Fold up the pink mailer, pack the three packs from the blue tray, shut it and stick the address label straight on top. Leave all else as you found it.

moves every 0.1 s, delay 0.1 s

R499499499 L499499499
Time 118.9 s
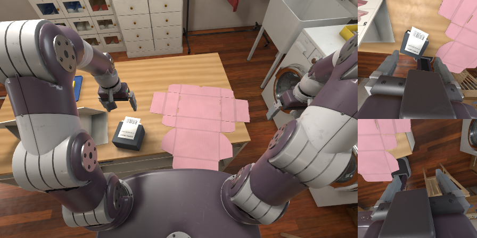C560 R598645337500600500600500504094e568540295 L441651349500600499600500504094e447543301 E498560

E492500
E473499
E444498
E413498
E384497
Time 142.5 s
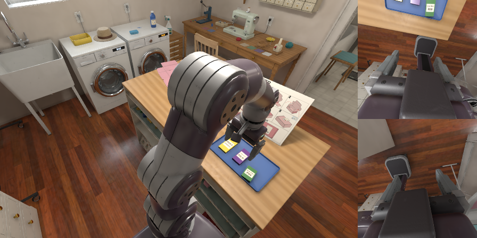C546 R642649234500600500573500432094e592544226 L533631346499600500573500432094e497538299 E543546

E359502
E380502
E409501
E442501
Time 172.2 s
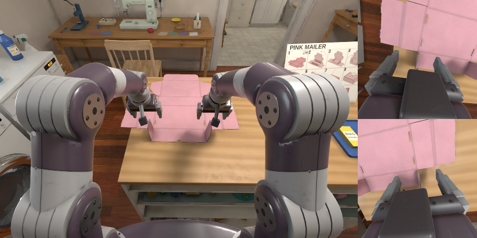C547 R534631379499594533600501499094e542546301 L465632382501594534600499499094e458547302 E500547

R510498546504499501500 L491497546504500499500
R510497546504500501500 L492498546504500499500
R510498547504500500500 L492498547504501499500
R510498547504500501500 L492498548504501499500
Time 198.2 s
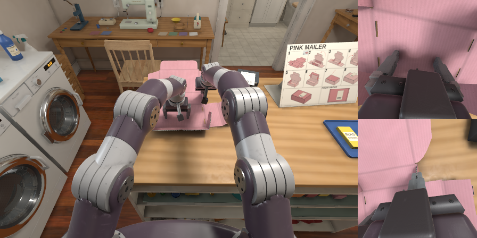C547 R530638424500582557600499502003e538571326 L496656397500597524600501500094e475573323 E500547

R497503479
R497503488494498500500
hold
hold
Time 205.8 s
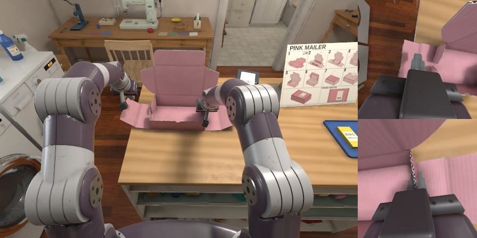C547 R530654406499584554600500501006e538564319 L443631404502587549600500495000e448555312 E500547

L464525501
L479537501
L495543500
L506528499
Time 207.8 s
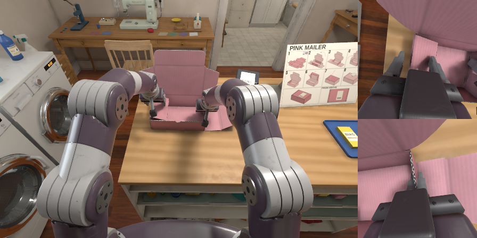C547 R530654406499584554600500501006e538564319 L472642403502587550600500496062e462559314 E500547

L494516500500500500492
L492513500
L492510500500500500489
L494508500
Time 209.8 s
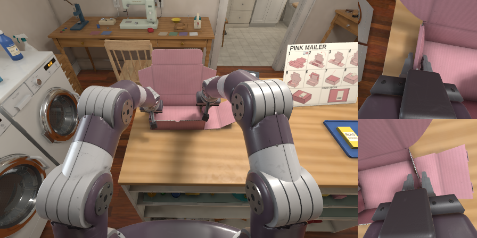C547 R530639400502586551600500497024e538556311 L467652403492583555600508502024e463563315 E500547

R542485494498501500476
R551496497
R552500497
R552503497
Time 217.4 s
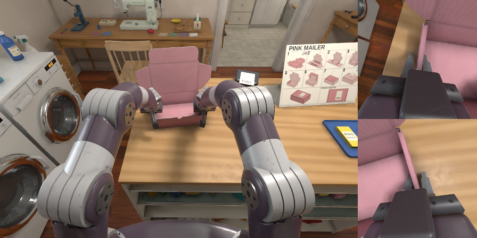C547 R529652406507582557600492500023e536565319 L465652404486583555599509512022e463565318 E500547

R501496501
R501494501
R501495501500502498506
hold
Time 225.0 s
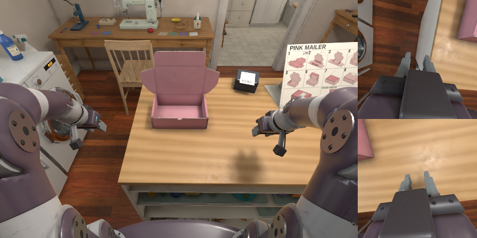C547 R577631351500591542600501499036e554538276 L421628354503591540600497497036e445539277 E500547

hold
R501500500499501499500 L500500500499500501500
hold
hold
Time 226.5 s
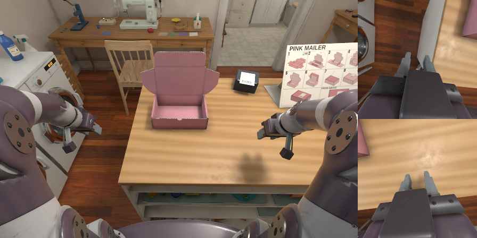C547 R580632349501591541600500498036e554538275 L419629352502592539600498498036e444539276 E500547

R500479499e500479500 L500480499e500480501
R500474499e500476499 L500474499e500476500
R500471499e499475497 L500470499e501475498
R500472499e499476498 L500472499e501477499
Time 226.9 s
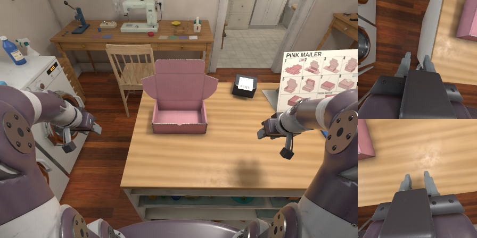C547 R580631349501591541600500498036e554539275 L419628352502592539600498498036e444540276 E500547

R500475499e500477499 L500475499e500478500
R500477499e500478500 L500478499e500478501
R500478499e500478500 L500479500e499478501
R500477499e500478500 L500477500e500478501
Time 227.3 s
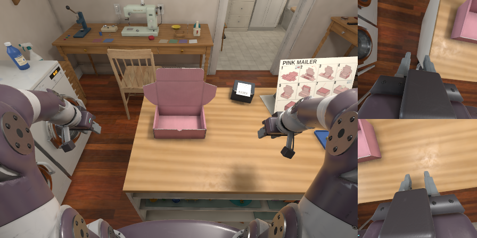C547 R580630349501591541600500498036e554539274 L419627352502592539600498498036e445540275 E500547

R500477499e500478500 L500476499e500478500
R500477499e500478500 L500477499e500478500
R500478499e500478501 L500478499e500478501
R500478500e500478501 L500478499e500478500
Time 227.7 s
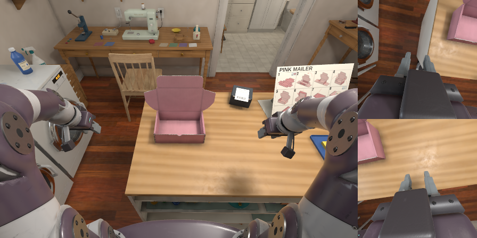C547 R580630349501591541600500498036e554538274 L419627352502592539600498498036e445539276 E500547

R500479500e500478501 L500479499e500478500
R500481499e501479502 L500482499e499479502
R500486499e501481503 L500486499e499481503
R500492499e501489502 L500492499e499489502
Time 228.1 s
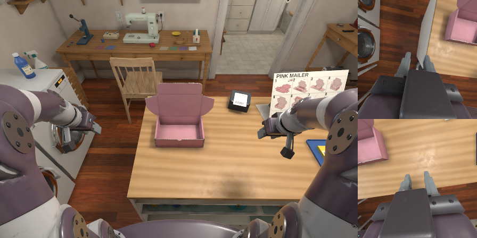C547 R580631349501591541600500498036e554538275 L419629352503592539600498498036e444539276 E500547

hold
hold
hold
hold
hold
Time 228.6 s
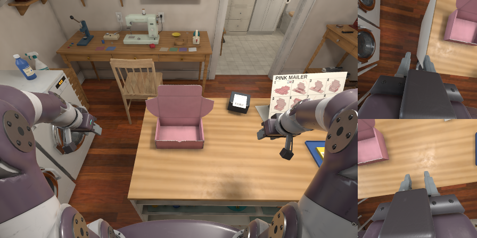C547 R580632349501591541600500498036e554538275 L419629352502592539600498498036e444539276 E500547

R519509500500500500536
R537519501499499500500
R545524501
R546523502499500500500
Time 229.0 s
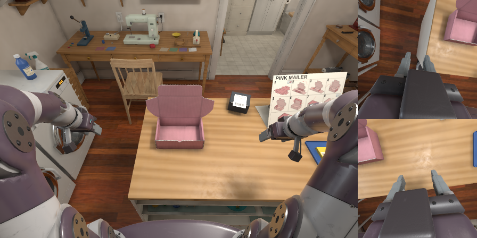C547 R590637350500592540600500499072e559540280 L419629352503592539600498498036e444539276 E500547

R545523501
R544523500499500499500
R544523500
R545522501499500499500
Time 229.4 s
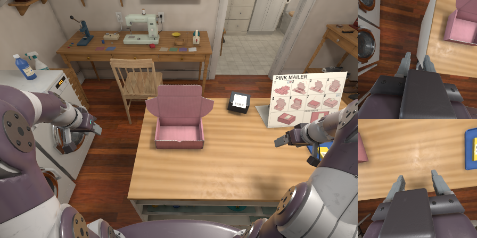C547 R609647351499592538600501500072e572548288 L419629352503592539600498498036e444539276 E500547

R545522501499500499500
R545523501499500499500
R544523500
R544522500499500499500
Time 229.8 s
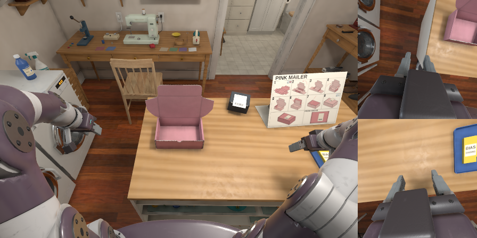C547 R628658351499593536600501500072e587558294 L419629352503592539600498498036e444539276 E500547

R544522501
R544522501
R544523501499500499500
R541521500
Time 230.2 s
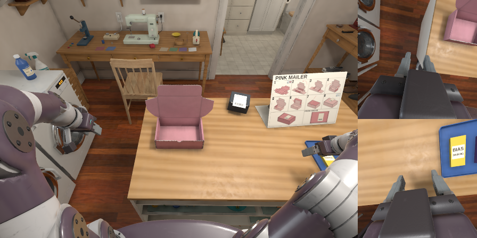C547 R647668352499594535600501501072e600573298 L419629352502592539600498498036e444539276 E500547

R526513499
hold
hold
hold
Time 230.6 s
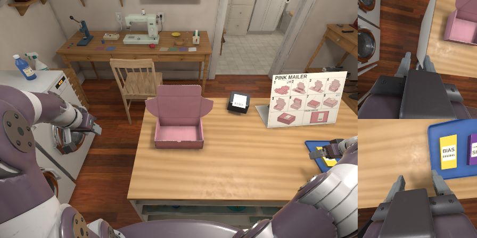C547 R656673352499594535600501501072e607584299 L419629352502592539600498498036e443539276 E500547

R500499500500500499500
hold
B501496500
R499498499 B503484499
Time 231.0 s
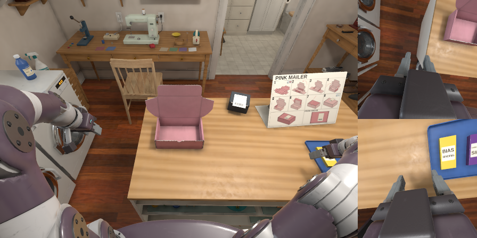C547 R657673352500594534600500501072e607584299 L419629352502592539600498498036e444539276 E500547

R500499499 B506469498
B509457497
B511452497
B510453497
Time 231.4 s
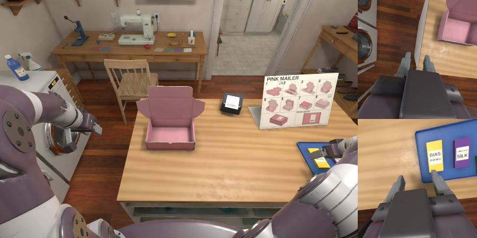C547 R657673352500594535600500501072e607584299 L420629352502592539600498498036e444539276 E500547

B508462498
B505478499
hold
hold
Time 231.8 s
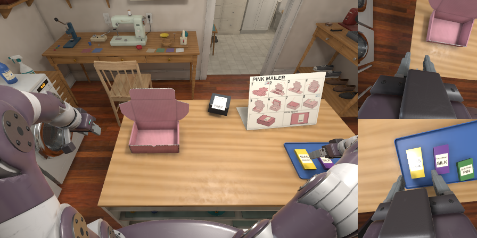C547 R655673352499594534600500501072e604582298 L417628351502592539600499498036e441539276 E500547

hold
hold
hold
hold
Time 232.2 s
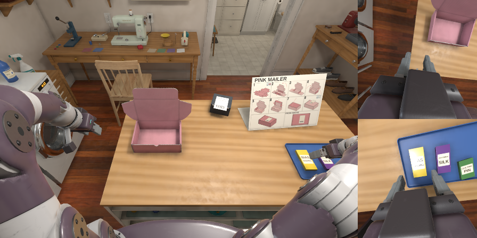C547 R657673352500594534600500501072e607584299 L419629352502592539600499498036e444539276 E500547

hold
hold
hold
hold
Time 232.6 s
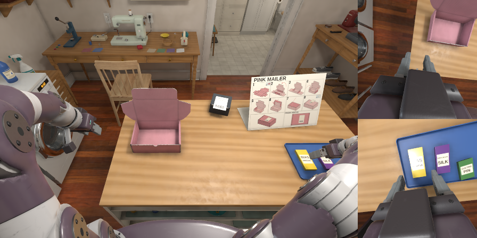C547 R657673352500594535600500501072e607584299 L419629352502592539600498498036e444539276 E500547

R500519507
R499537514
R498539515
R498532513
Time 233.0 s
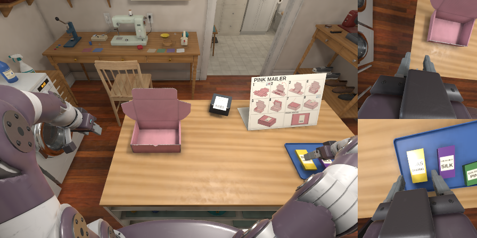C547 R656683356499594534600501501072e608591302 L419629352502592539600498498036e444539276 E500547

R499527510
R499523508
R499513504
R499504501
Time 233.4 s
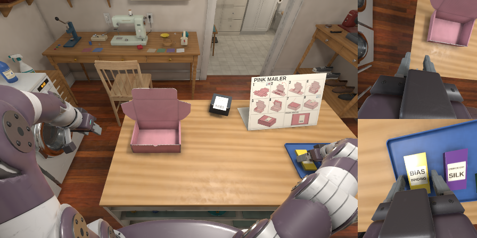C547 R656695361499594534600500501072e609604305 L419629352502592539600498498036e444539276 E500547

hold
hold
R499498499500500500460
R499499499500500500460
R499499499500500500460
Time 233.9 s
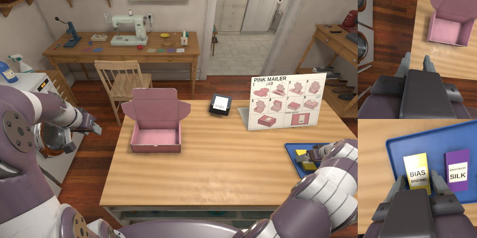C547 R656695361500594534600500501054e609604306 L419629352502592539600498498036e444539276 E500547

R499499499500501500490
R499499499500500500490
R499499499500500500490
hold
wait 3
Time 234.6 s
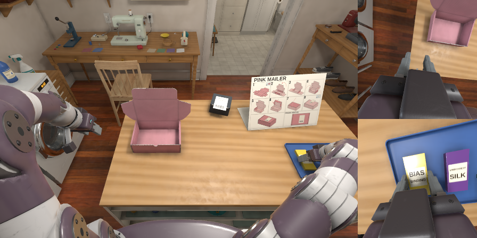C547 R656695361500594535600500500052e609604306 L419629352502592539600498498036e444539276 E500547

hold
hold
R498499499
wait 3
R498476499
R494456499
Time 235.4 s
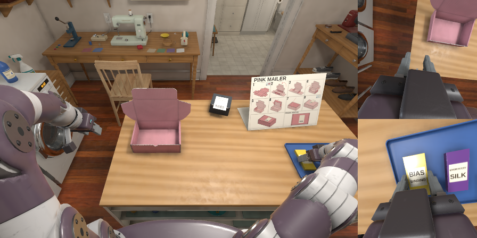C547 R656695361500594535600500500052e609604306 L419629352502592539600498498036e444539276 E500547

R479456500
R462469501
R451481503
R447489503
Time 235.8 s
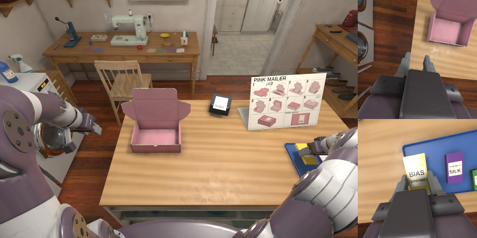C547 R645679361501594535600499500052e600582305 L419629352502592539600498498036e444539276 E500547

R446493503
R445493503
R445493502
R445493502
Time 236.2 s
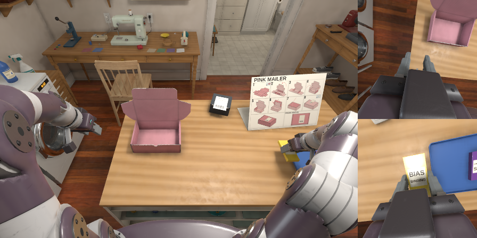C547 R625677363501594534600499500052e591573306 L419629352502592539600499498036e444539276 E500547

R445493503
R445494503
R446494503498499502500
R446494502496499503500
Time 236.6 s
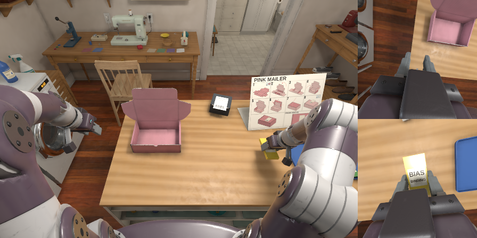C547 R602674364501594534600499500052e578566307 L419629352502592539600498498036e444539276 E500547

R446493502495500502500
R446494502495500502500
R445494503495500502500
R445494503495500501500
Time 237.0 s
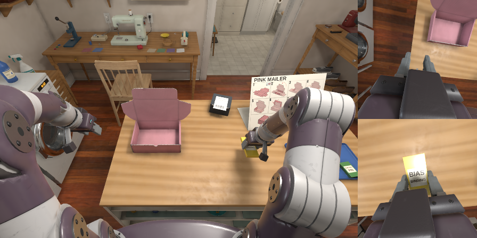C547 R579672365498596528600502500052e566561310 L419629352502592539600498498036e444539276 E500547

R446493503497499499500
R446493503499499499500
R446494503501500499500
R446494504502500499500
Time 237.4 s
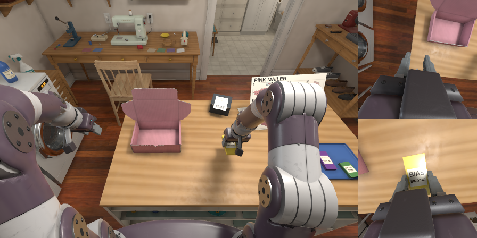C547 R553670366500597523600500500052e549557312 L419629352502592539600498498036e444539276 E500547

R445495505503500499500
R446496507503500499500
R447497509504499500500
R447498511505499501500
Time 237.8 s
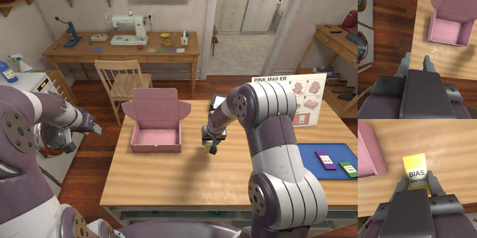C547 R530668369502596527600498500052e535558312 L419629352502592539600498498036e444539276 E500547

R447498513506500502500
R448498514506500502500
R448499515
R448499515
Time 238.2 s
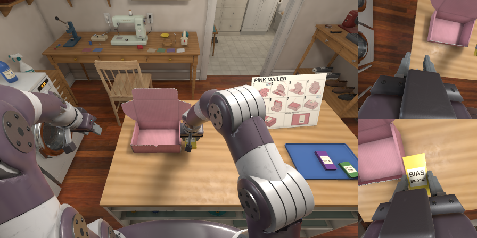C547 R507668375501594533600499500052e524564313 L419629352502592539600498498036e445539276 E500547

R448499515
R449499515
R448499515
R448499515
